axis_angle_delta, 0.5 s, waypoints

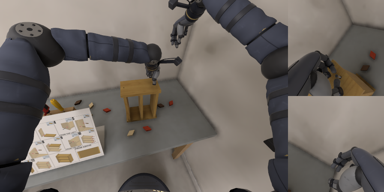R 701 -168 462, 0 0 -100, 98 18 0, 21, tips 16 29 124, 24 65 125, 6 65 125, -10 40 66, -22 39 59. L 587 -62 293, -9 0 -100, -98 17 9, 6, tips 18 -32 106, 18 -62 108, 6 -44 74, -10 -40 66, -21 -39 60. Base. Head 0 47. Camera 130 0 672, 68 0 -73, 0 -100 0

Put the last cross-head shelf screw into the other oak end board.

right position: 0.0 0.0 0.0; gripper: 2.0; thumb: 0.1 0.0 0.0; index: 0.0 0.0 0.0; middle: 0.0 0.0 0.0; ring: 0.0 0.0 0.0; little: 0.0 0.1 -0.1
left position: 0.0 -0.1 5.0; rotation: -0.60 -0.73 0.32 0.1; gripper: 0.6; thumb: 0.0 -0.1 0.0; index: 0.0 0.0 0.0; middle: 0.0 0.0 0.0; ring: 0.0 0.0 0.0; little: 0.1 0.0 0.0
base: 0.0 0.0 0.0
